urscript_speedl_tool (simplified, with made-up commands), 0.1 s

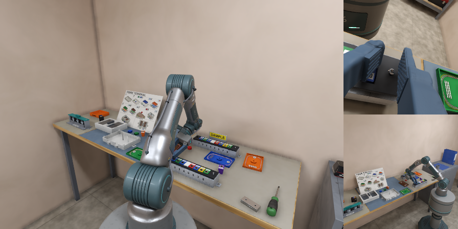R -22 523 895, -62 47 -63, -76 -17 63, 24. Base. Camera 597, 0 32 95, 100 0 0

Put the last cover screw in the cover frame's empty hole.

speedl(in_tool([0.036, 0.011, -0.007, 0.22, -0.61, 0.18]), a=5)
rq_move(187)
set_base([0.000, 0.000, 0.00])
